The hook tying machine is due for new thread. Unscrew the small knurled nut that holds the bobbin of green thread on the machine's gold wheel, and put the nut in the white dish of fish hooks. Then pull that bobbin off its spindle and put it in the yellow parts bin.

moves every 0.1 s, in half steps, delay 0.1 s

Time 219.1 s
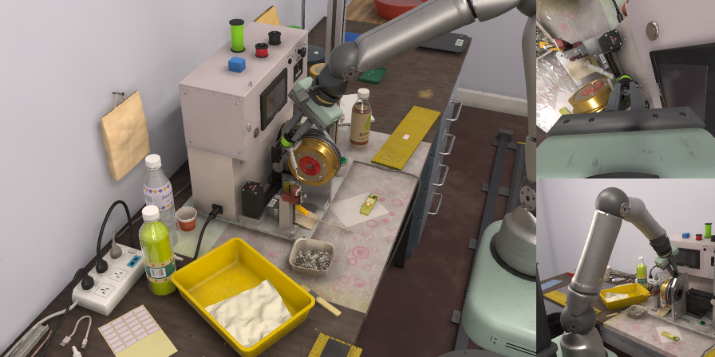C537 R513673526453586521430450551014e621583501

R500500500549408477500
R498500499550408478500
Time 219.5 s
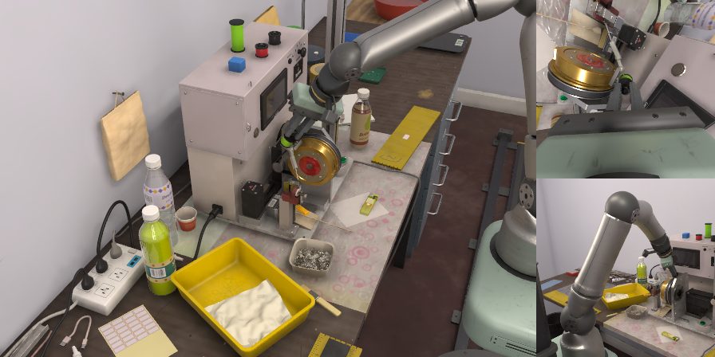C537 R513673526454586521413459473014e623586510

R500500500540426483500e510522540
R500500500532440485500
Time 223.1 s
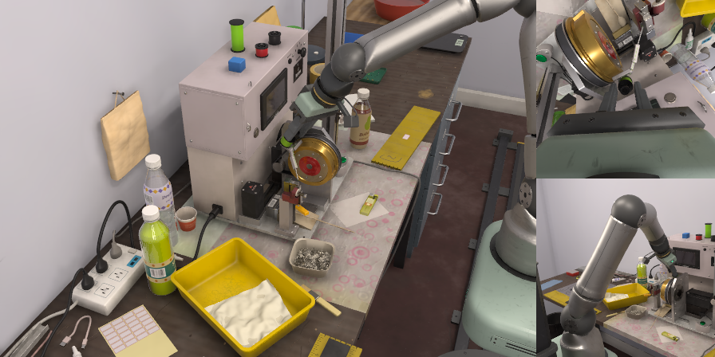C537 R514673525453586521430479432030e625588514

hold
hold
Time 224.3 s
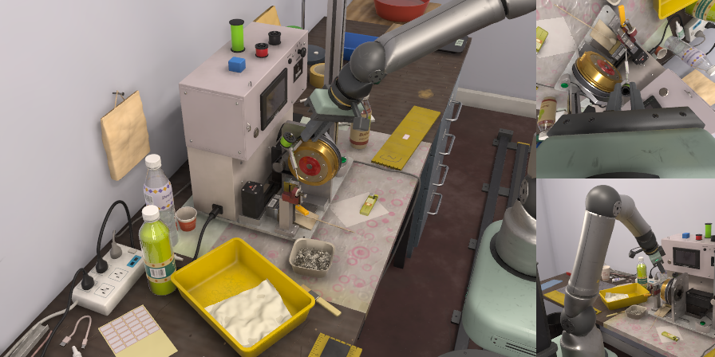C537 R522668512453586522415464461014e632580495

R521524435468562515500
R520526434468562515500
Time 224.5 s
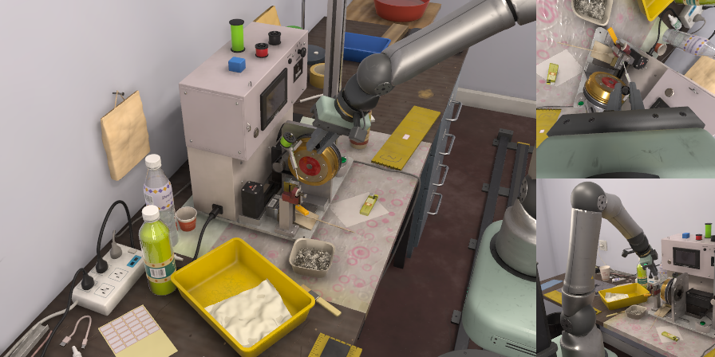C537 R525670505454585523411455487014e631577484

R520528437467562514500
R519530438467562514500
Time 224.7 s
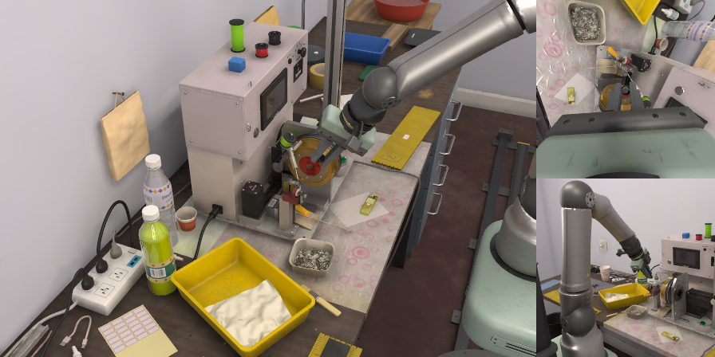C537 R527673497454585524414450513014e631576477

R518534440468562515500
R514540442468562515500
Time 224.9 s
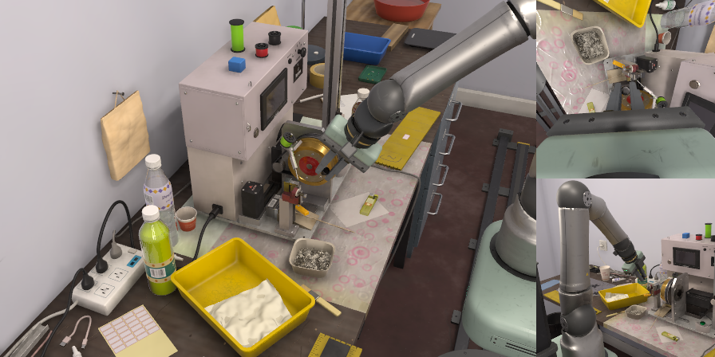C537 R529676491455586524423449539014e631576474

R509548446467562517500
R506554451467562517500
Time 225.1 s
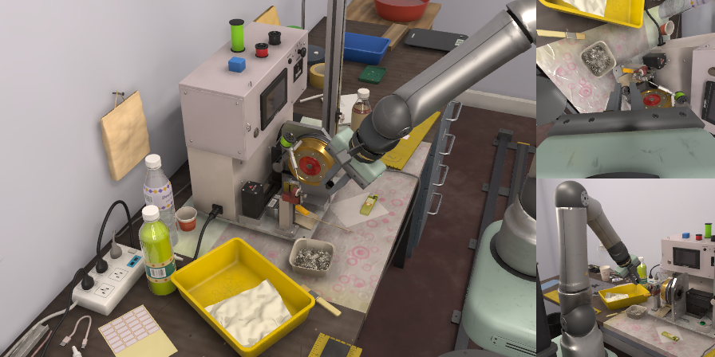C537 R530681484456586525438451562014e629576470

R503560463467564514500
R496566473467564514500e444518415
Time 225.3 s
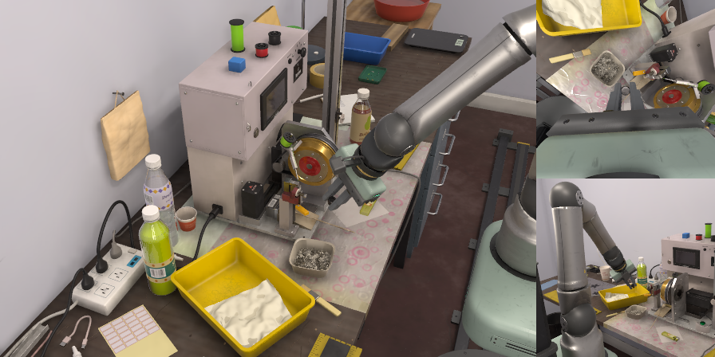C537 R531687479456586525458456580014e625576463

R488570485468562515500e434524425
R486572496470558516500
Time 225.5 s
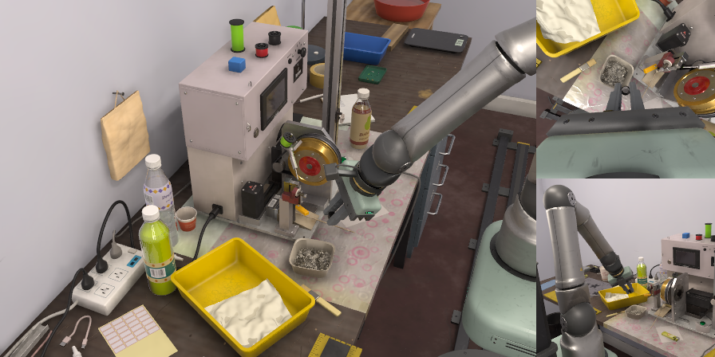C537 R531694476457587524482465592014e619578453

R482574502476544511500
R480572508484530506500
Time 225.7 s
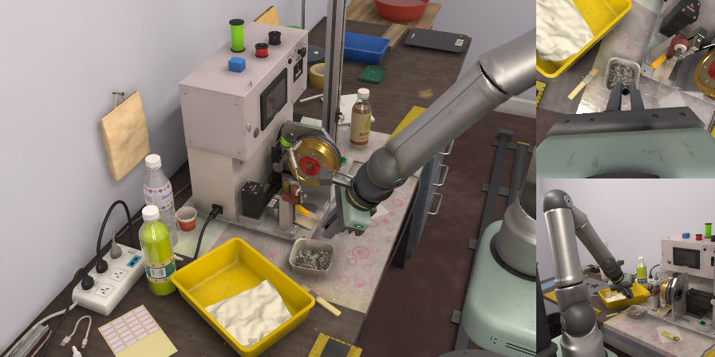C537 R529702475458587524506476597014e610582446

R483556511492516504500
R489538505
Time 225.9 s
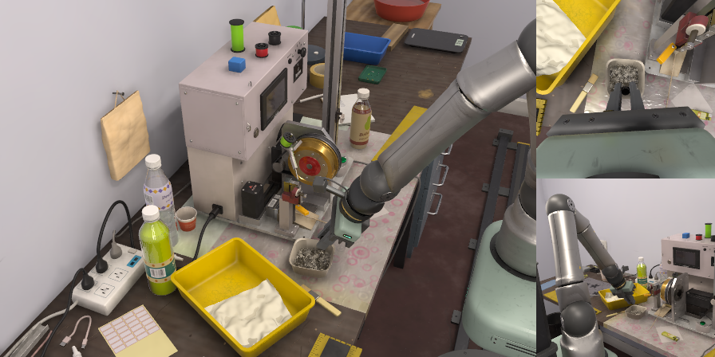C537 R527711476459588524518482597014e601586443

R494518501
R497506501
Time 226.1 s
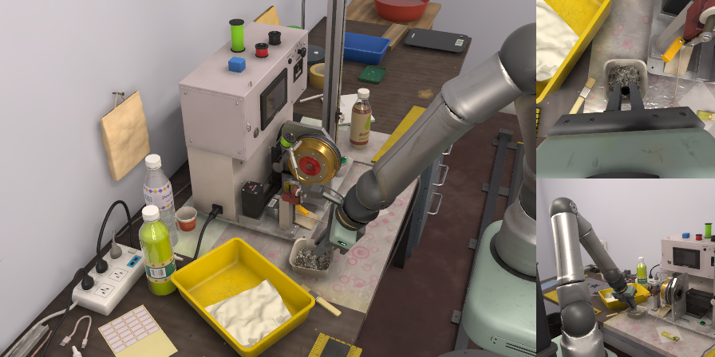C537 R526715477458588524520483596014e596588442

hold
hold
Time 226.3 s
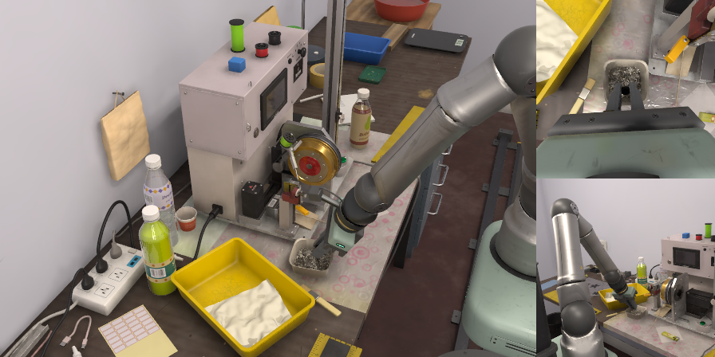C537 R525716477458588524520483597014e595589442

R498508503
R495518504
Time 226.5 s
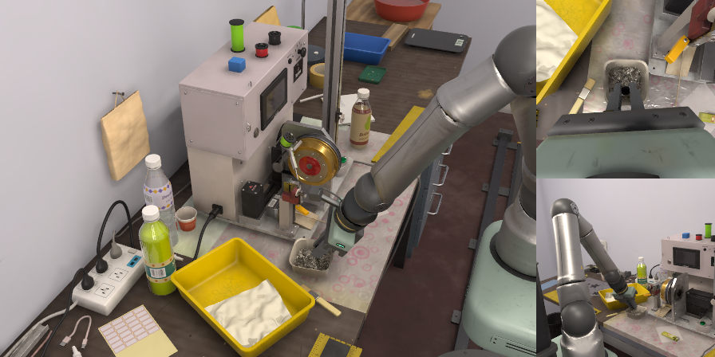C537 R525716477458588524520483597014e595589442

R492524504
R493524503
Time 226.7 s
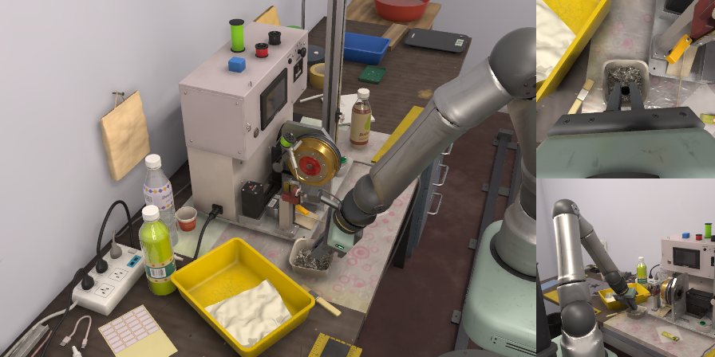C537 R525718477458588524520483597014e593590442

R495520504
R496516502
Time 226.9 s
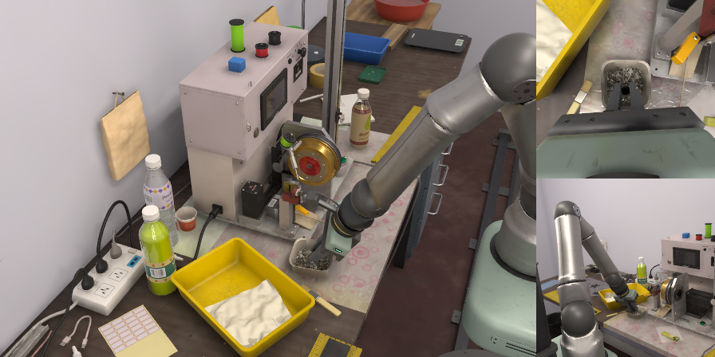C537 R524721478458588524520483597014e590592442

hold
hold
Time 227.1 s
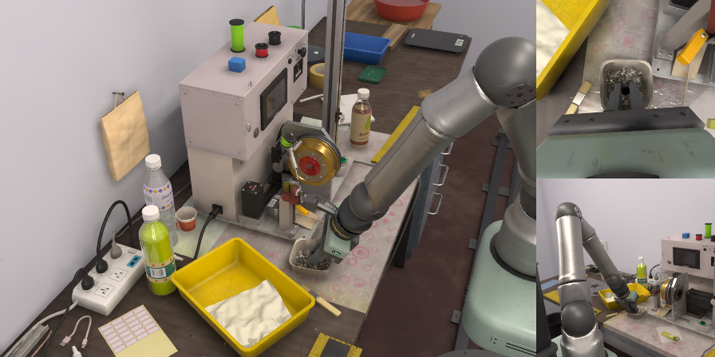C537 R523722478458588524520483597014e588593441

hold
hold
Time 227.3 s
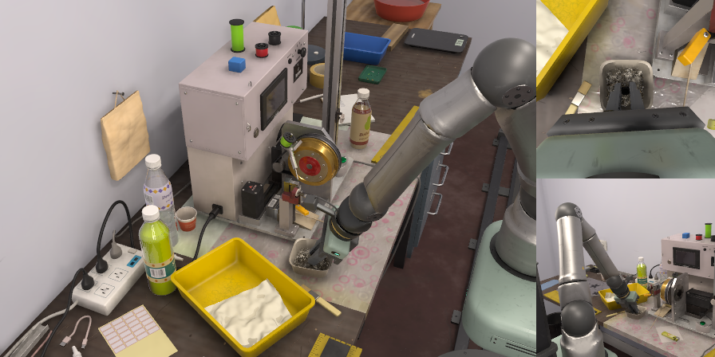C537 R523723478458588524520483597014e588593441

hold
hold
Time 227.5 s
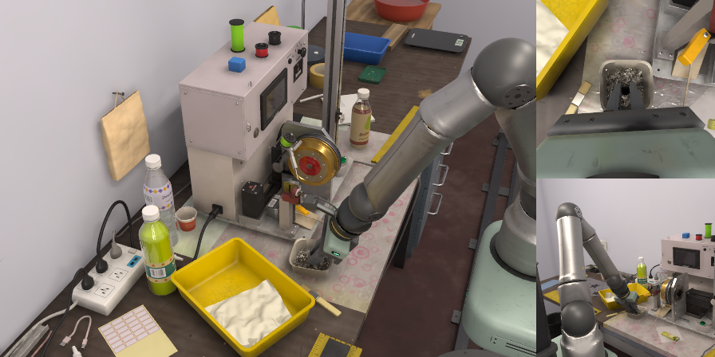C537 R523723478458588524520483597014e588593441

hold
R500500500500500500523
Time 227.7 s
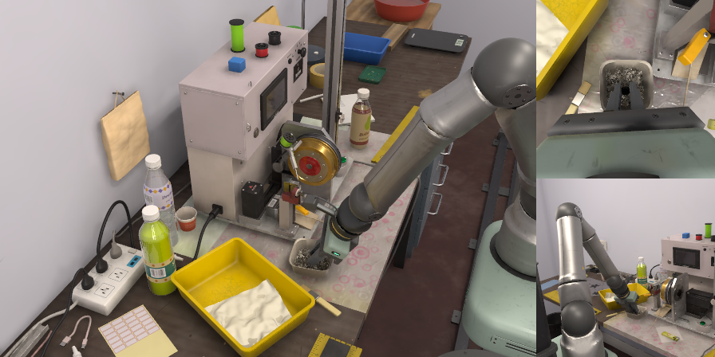C537 R523723478458588524520483597014e588593441

hold
hold
